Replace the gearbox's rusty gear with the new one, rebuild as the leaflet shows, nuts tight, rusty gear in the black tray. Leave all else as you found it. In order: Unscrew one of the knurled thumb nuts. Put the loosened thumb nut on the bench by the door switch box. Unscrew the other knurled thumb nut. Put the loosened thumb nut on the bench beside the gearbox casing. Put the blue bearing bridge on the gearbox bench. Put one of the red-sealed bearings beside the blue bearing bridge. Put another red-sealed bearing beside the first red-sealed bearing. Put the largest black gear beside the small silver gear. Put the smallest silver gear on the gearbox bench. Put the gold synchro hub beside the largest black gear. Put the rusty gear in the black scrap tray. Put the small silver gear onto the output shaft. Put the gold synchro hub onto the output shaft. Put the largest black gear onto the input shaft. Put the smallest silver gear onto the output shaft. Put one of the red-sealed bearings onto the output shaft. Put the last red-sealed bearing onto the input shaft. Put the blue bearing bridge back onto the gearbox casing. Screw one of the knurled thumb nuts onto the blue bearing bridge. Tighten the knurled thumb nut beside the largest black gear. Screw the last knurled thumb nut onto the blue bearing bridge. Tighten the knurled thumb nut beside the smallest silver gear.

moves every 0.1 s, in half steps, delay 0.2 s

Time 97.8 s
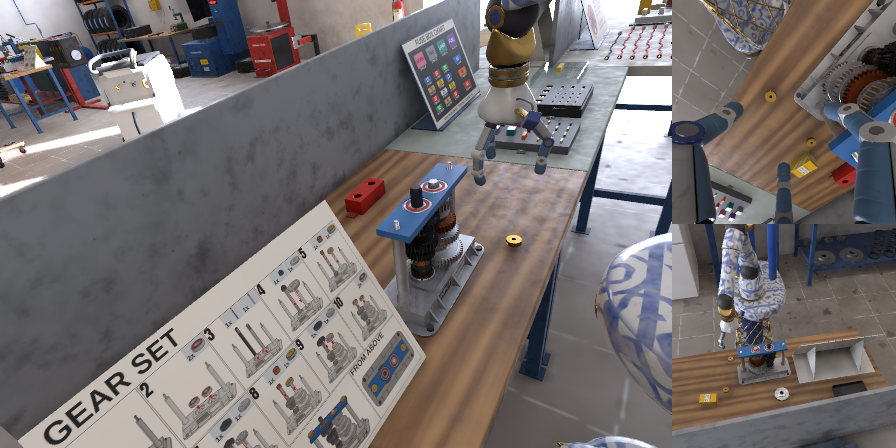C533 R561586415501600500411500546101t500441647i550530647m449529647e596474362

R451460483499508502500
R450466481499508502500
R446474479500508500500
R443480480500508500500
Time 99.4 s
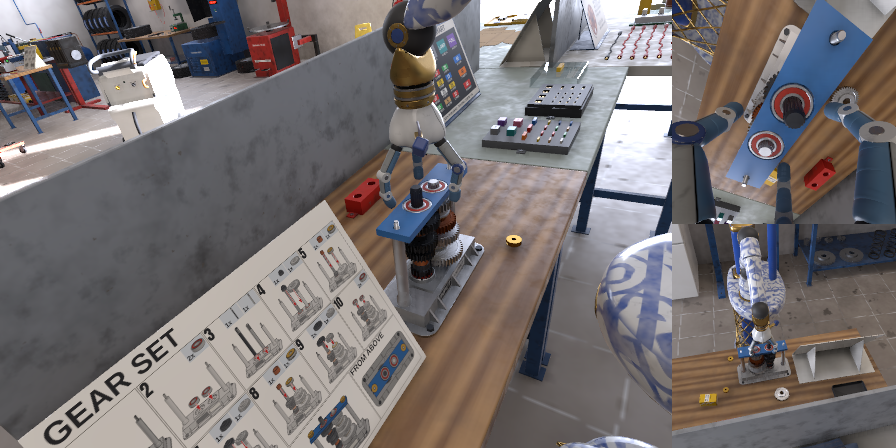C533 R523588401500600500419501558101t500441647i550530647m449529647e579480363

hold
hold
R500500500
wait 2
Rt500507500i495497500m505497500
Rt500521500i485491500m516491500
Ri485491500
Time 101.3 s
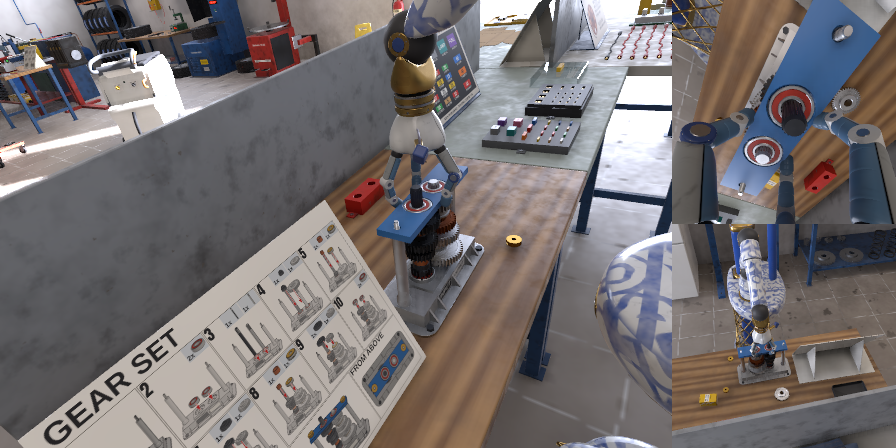C533 R523588401500600500418500558069t500456648i534523647m465524647e579480363

R503432499
R509428504
R518430514
R545454537
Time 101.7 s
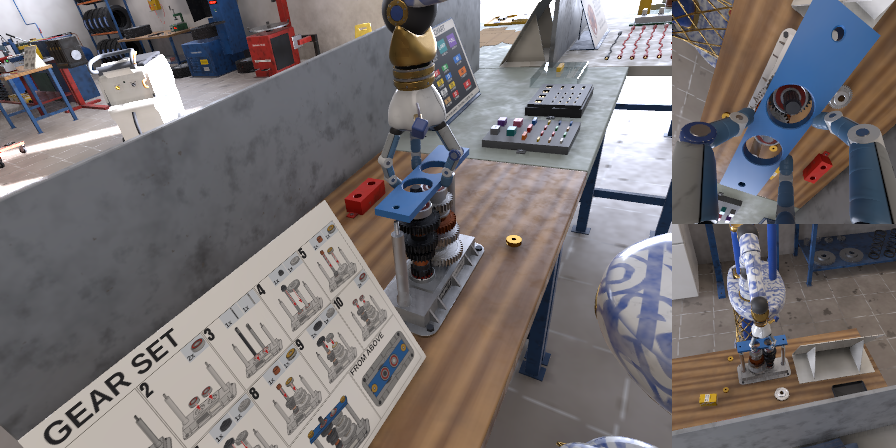C533 R524575401500600500418500558069t500455648i534523647m465524647e584477359

R571480559501498498500
R588506575
R594524580500496500500
R595538578500496500500
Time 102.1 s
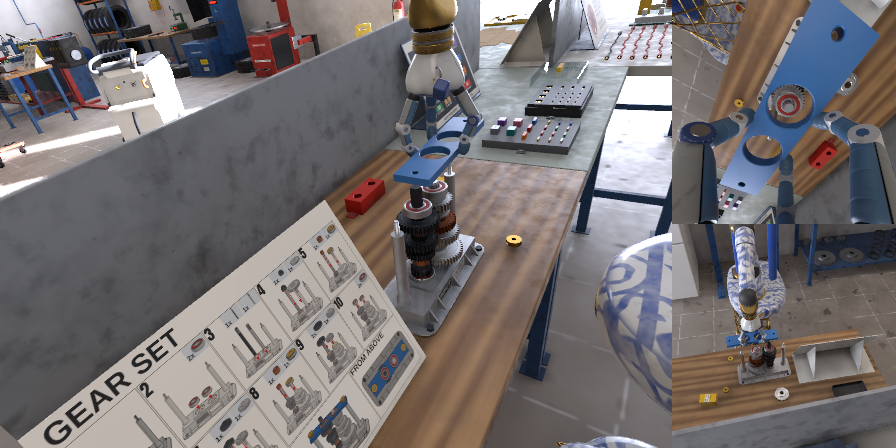C533 R537570412500600500418500557069t500455648i534523647m465523647e590475360

R593544577501496498500
R592552574501494498500
R588556573501494498500
R587560570501494498500
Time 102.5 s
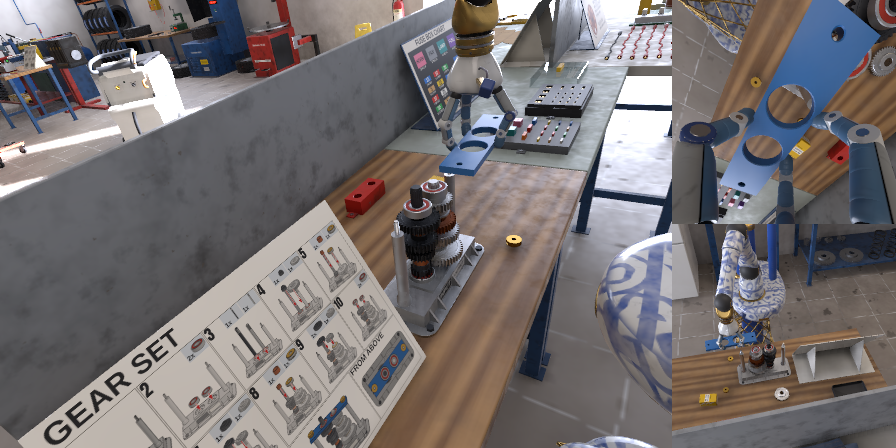C533 R556580429500600500416500554069t500455648i534523647m465523647e593477369

R584566569500494500500
R581574565500494500500
R579580564503494499500
R572586559503494499500
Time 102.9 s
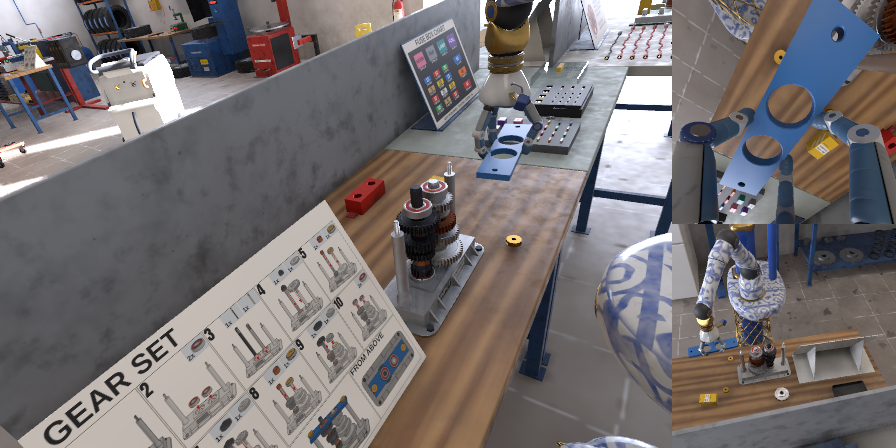C533 R576597446500600499413500549069t500455648i534523647m465523647e596484382

R564592554
R555602545501498498500
R543606536503498499500
R527598523
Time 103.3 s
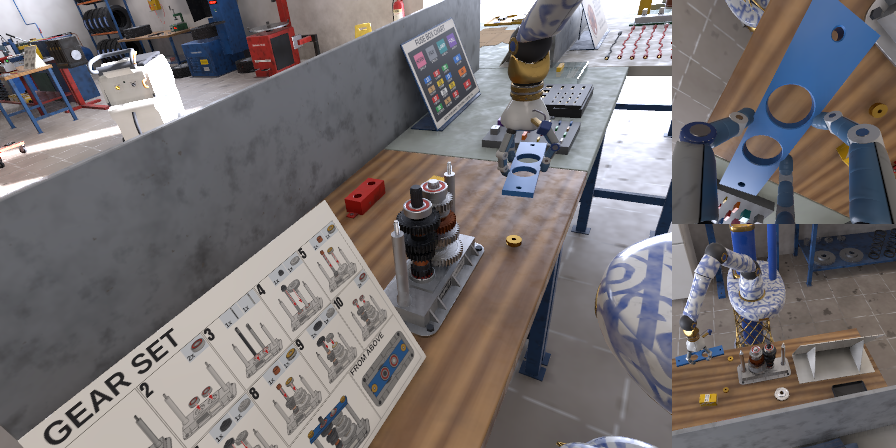C533 R589618457500600499412501547069t500455648i533523647m465523647e599497397

R512580512
R501554503
R498532499
R498512499500498500500
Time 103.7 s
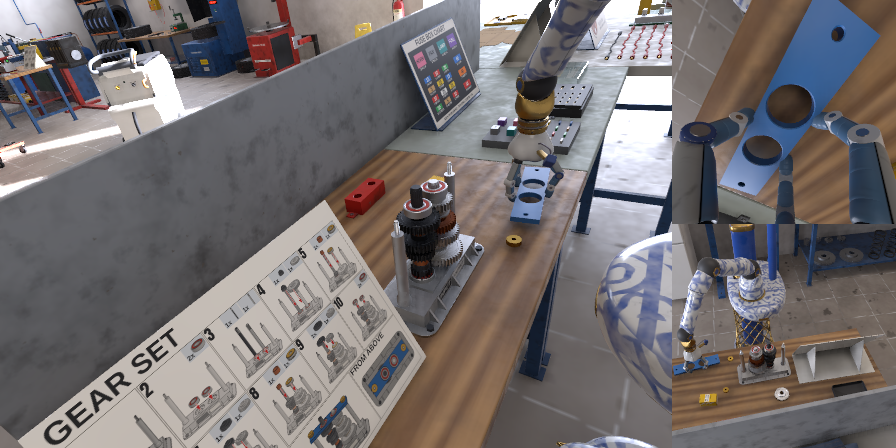C533 R592632459500600500412500547069t500455648i534523647m465523647e600509406

hold
Rt500513497i493485497
hold
R500502500t500511498i493492498m509491497
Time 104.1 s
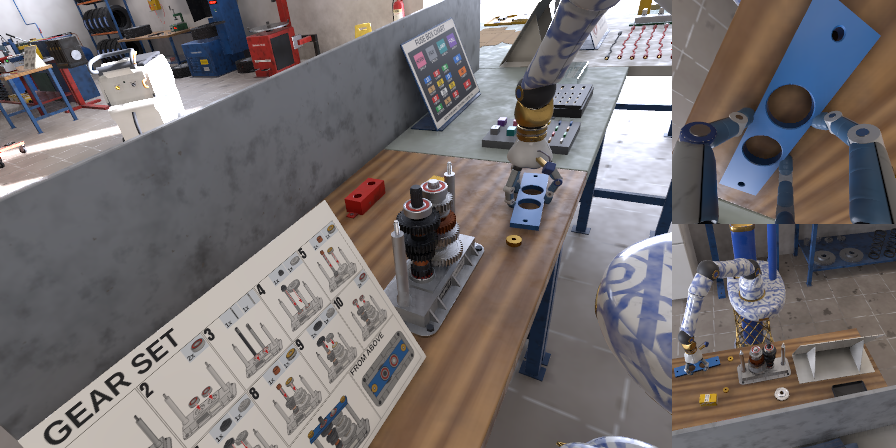C533 R592634459500600500411500546069t500454648i533522647m465523647e601510407

R500500500t500506500i499498500m502498500
Rt500503500i501502500m499503500
R500498500t500501500i502502500m497503500
R500494500t500501500i503502500m496503500
R500480500t500499500i504502500m496502500
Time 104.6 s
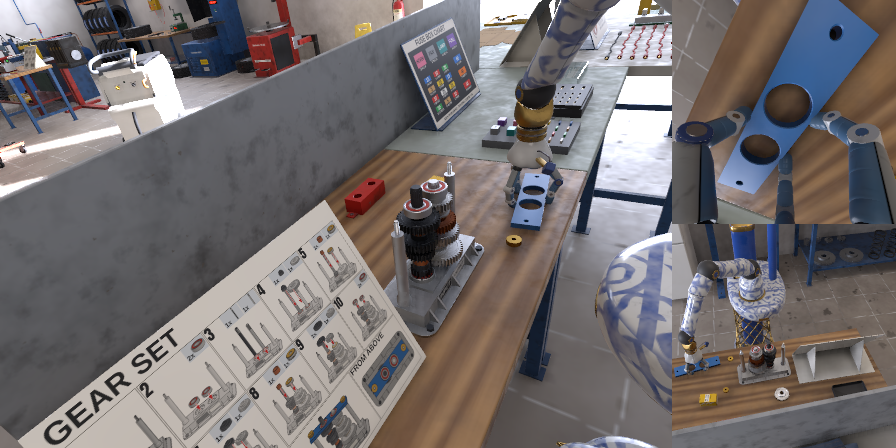C533 R592634459500600500411500546070t500451648i533522646m466523646e601510407

R498466499t500496500i508503501m494503501
R498460499t500491499i512505500m489504500
R500462500t500490499i513505500m488504500
R500476500t500494499
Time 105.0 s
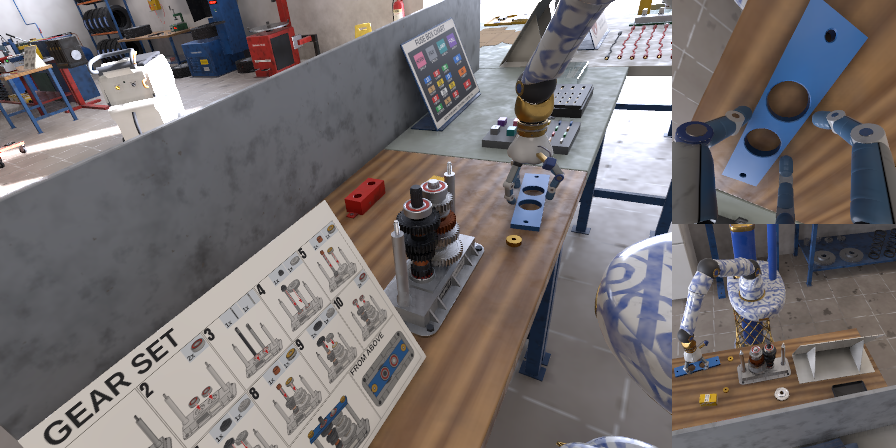C533 R591629459500600500411500546080t500449648i539525647m461526647e601506404

R500490500t500498500
Ri502500500
Rt500501500m499500500
R500496500t500505500i498498500m502498500
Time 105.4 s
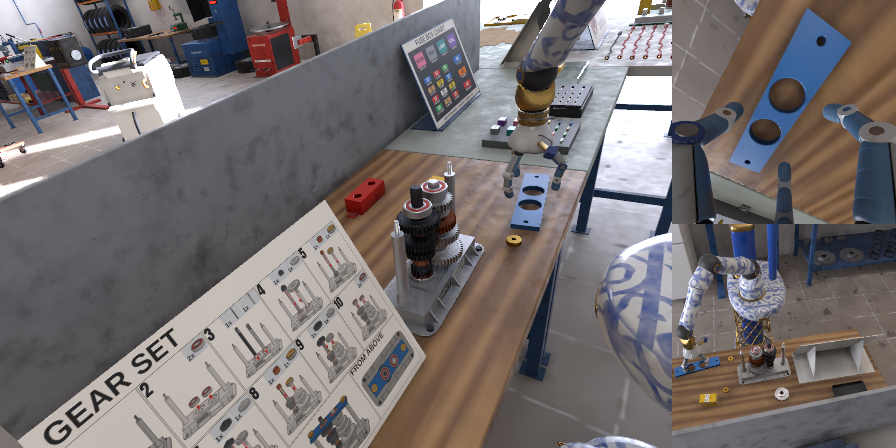C533 R592625459500600500411500546100t500441647i550529647m451529647e601504403

R500484500t500510500i493495500m507495500
R496464498500502500500t500512500i490494500m510494500
R491432492i489494500m511494500
R481406483500502500500t500505500i490494500m510494500
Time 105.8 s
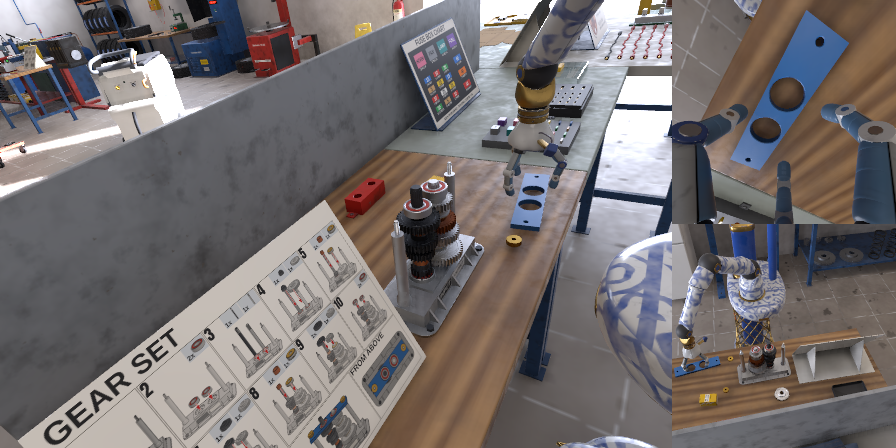C533 R591621459500600500411500547085t500450647i544525647m456525647e601502401

R464392472500504500500t500504500i496498500m504498500
R449390461500506500500t500505500i496498500m504498500
R434400446498506499500t500505500
R423412436498508499500t500503499i495497499m505497499
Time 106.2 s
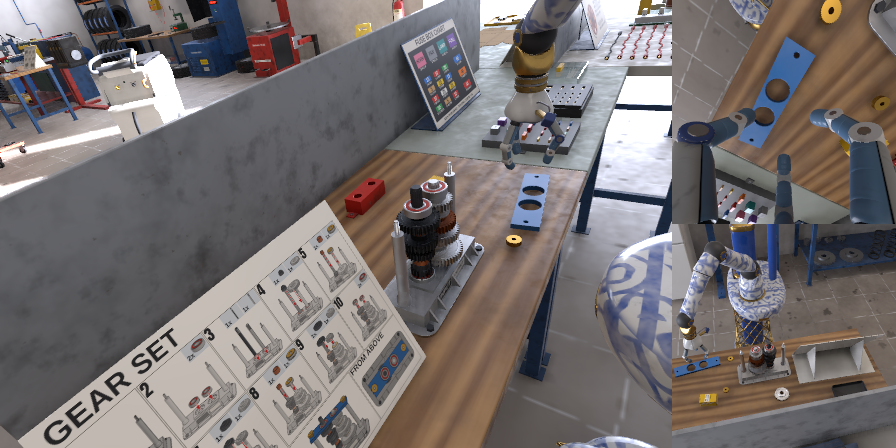C533 R585600453500600501413500549068t500457647i536521647m464521647e599489389

R414426431497510501500t500512497i484491496m516491496
R408440426497510501500t500501500i500499500m500500501
R403452421497510501500i504502501m496502501
R400462418498510499500
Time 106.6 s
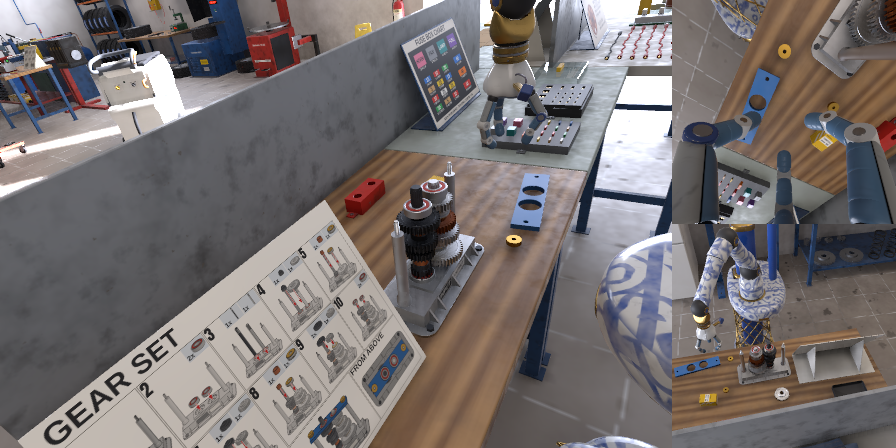C533 R568584439500600501416500554047t500466645i526515645m474515645e595480374

R397474416498508499500
R397486416499506502500
R398498417499506502500
R404512420
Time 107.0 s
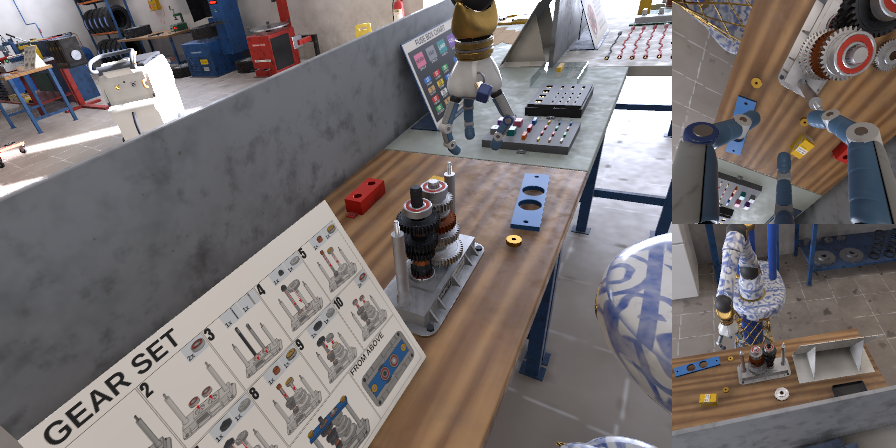C533 R547578421500600501420500559062t500461647i534519646m466519647e590476365

R425532437
R449544461499502502500
R477544482
R492538492
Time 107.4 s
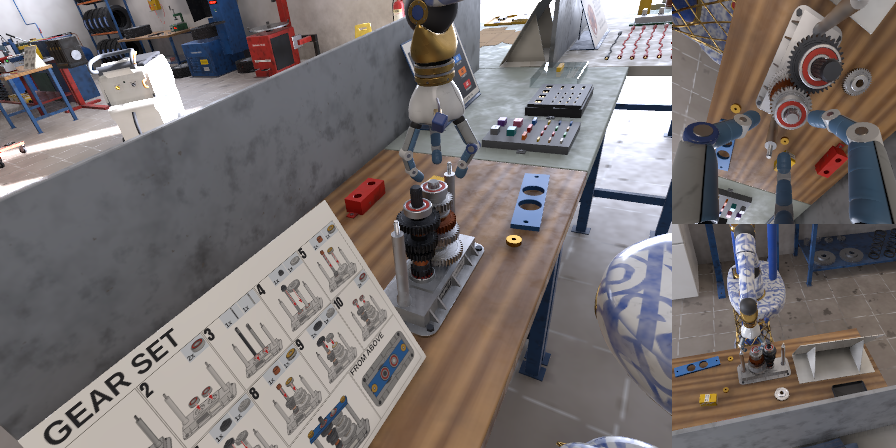C533 R531584408501600500421500561062t500461647i534519646m466519647e583478363

R500522500
hold
R502500501
hold
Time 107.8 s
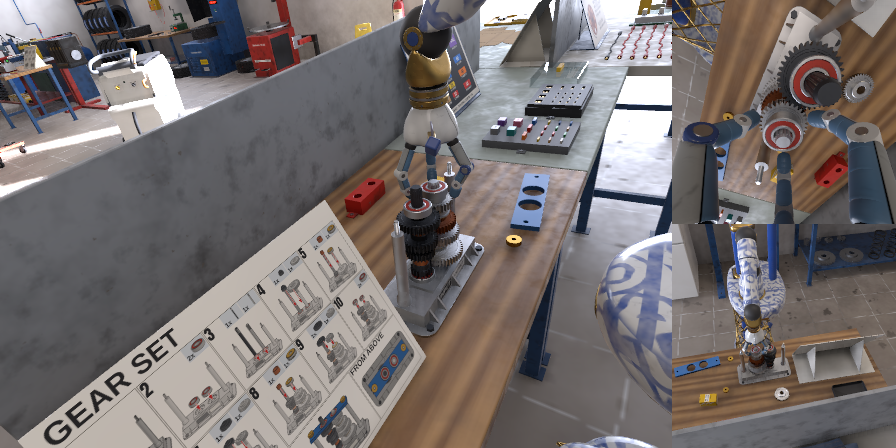C533 R530589407500600500421500561062t500461647i534519646m466519647e581480364

Rt500503500i498499500m502499500
Rt500505500i496498500m504498500
Rt500505500i496498500
Rt500505500i496498500m504498500
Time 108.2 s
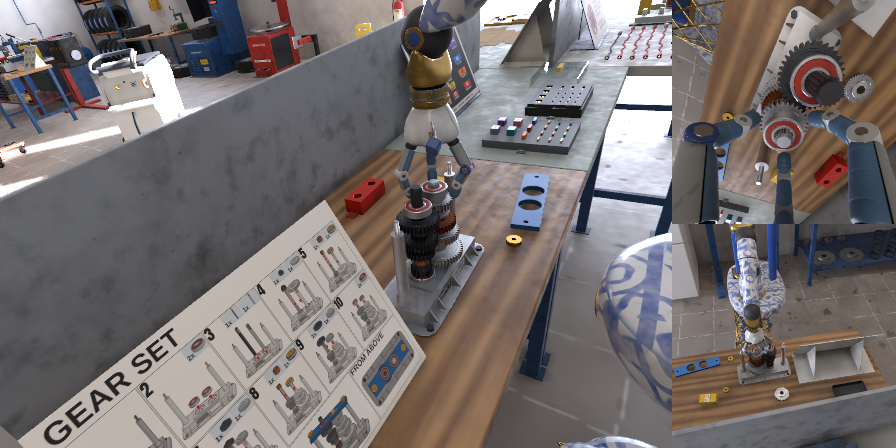C533 R530589407500600500421500561058t500464647i532518646m468519647e581480364

Rt500505500i496498500m504498500
Rt500505500i496498500m504498500
Rt500505500i496498500m504498500
Rt500499500i496498500m504497500
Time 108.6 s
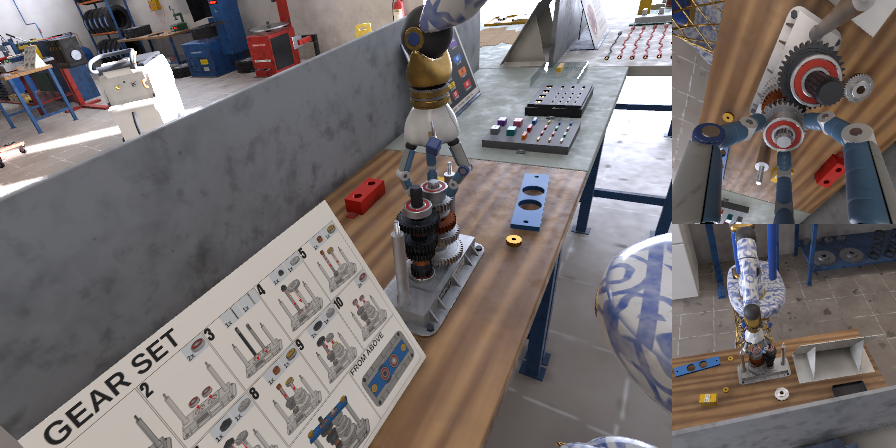C533 R530589407500600500421500561047t500470647i528516646m472516646e581480364

Rt500499500i499499500m501499500
Rt500506498i494497498m506496498
Rt500512496i488493495m512493495
Rt500515495i483490493m517490493
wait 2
R500484500
R500466500m516491493
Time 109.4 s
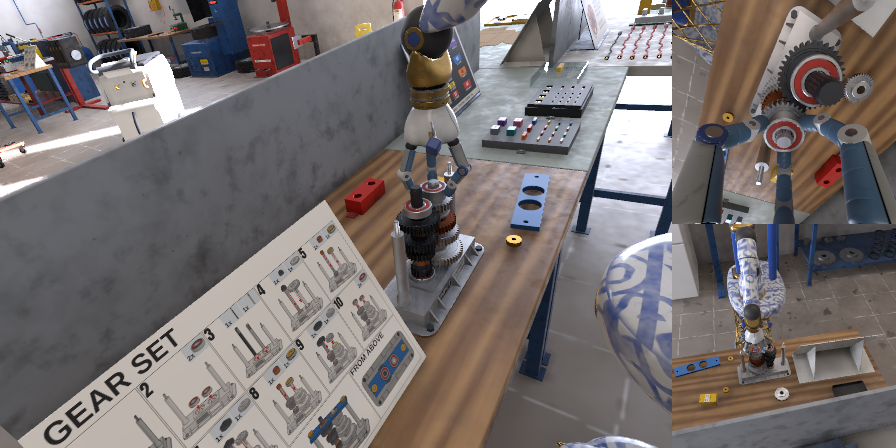C533 R530589407500600500421500561041t500472646i525514646m475514646e581480364

R500446500
R504436506
R520446528
R538466553498502499500
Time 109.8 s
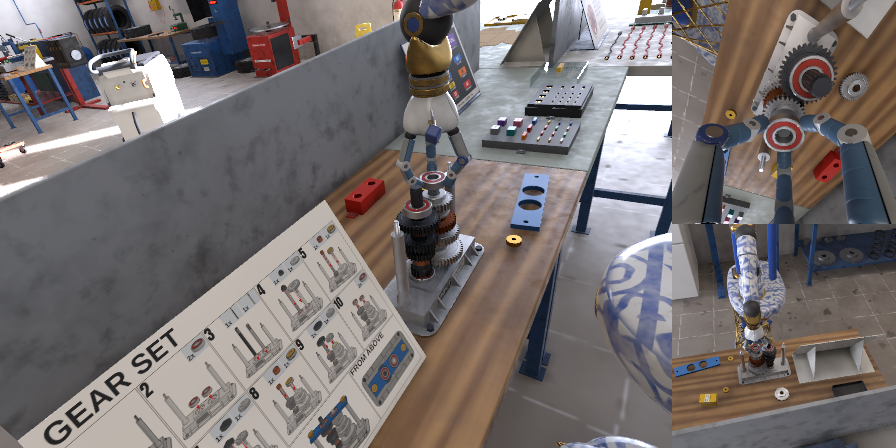C533 R530581407500600500421500561041t500472646i525514646m475515646e585477361

R556492578498506499500
R564516593501508498500
R568534599501510498500
R571544598500512500500
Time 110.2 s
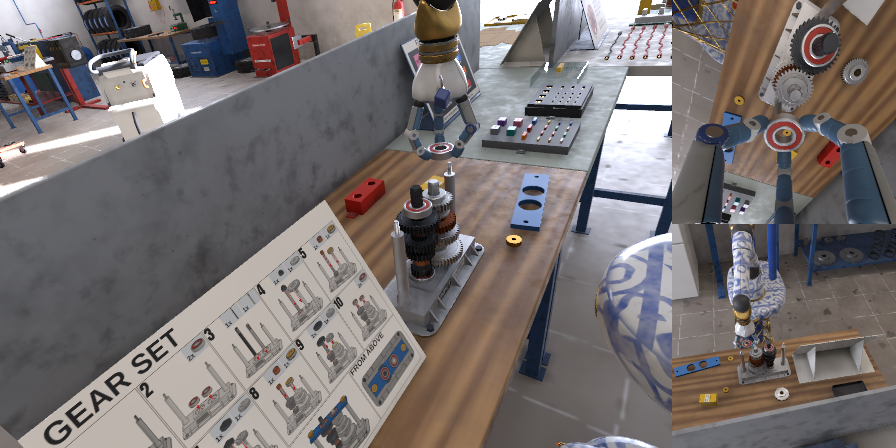C533 R539576420500600500423500564041t500472646i525514646m475515646e587478366

R572550596502516501500
R568554595502518501500i484492493
R565560591503520499500
R565566591503520499500
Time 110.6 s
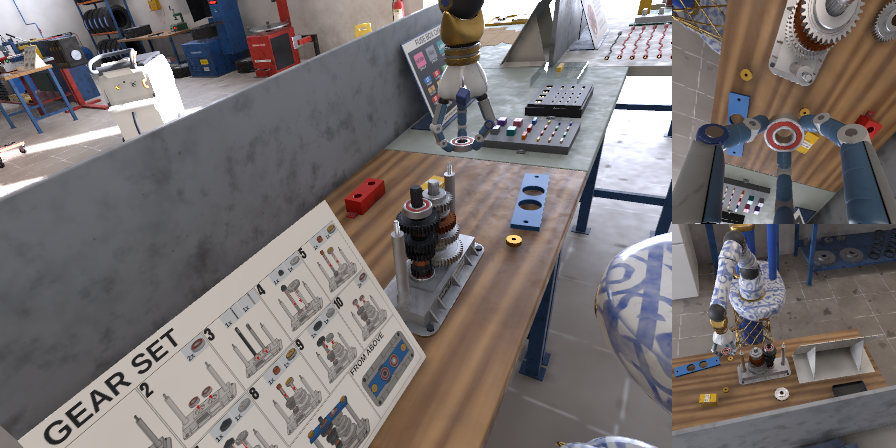C533 R555587443500600499431500572041t500472646i525514646m475515646e587486380

R564570589502518501500
R561574585502518501500
R557580581503516499500
R552584577503512499500
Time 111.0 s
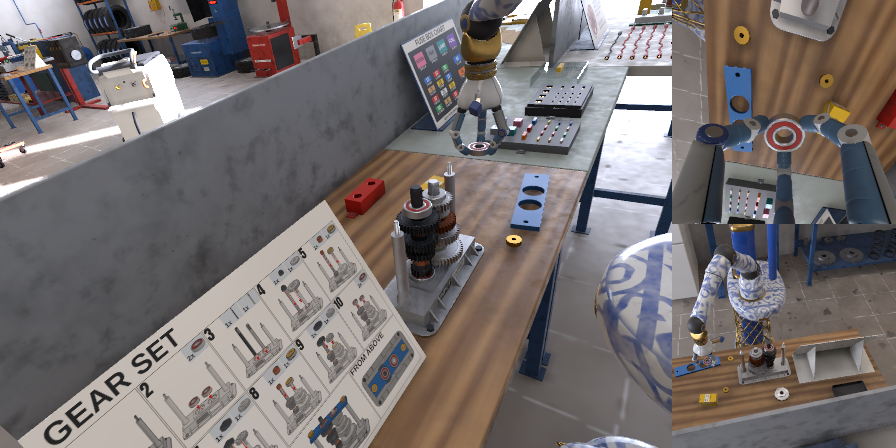C533 R568602462500600499441501581041t500472646i524515646m475515646e589499395

R549592569502508501500
R542600559502506501500
R526592540
R513578521504504500500
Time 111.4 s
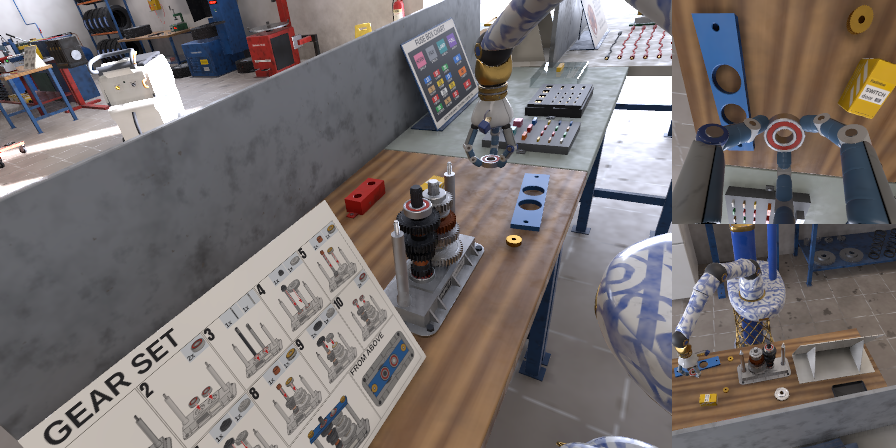C533 R577618475500600499447501585041t500472646i524515646m475515646e592517409

R501554507
R499532502
R498516499
hold
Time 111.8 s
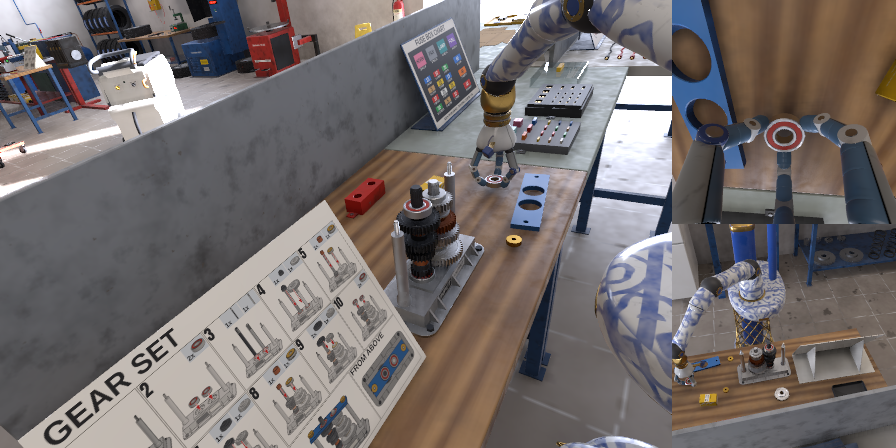C533 R580633479501600500449501586041t500472646i524515646m475515646e593527412

hold
Rt500510497i488494496m512493495
R498498499t500503499i496498499m504498499
R498496499t500499500i501500500m500501500
R500494500t500499500i501500500m499501500
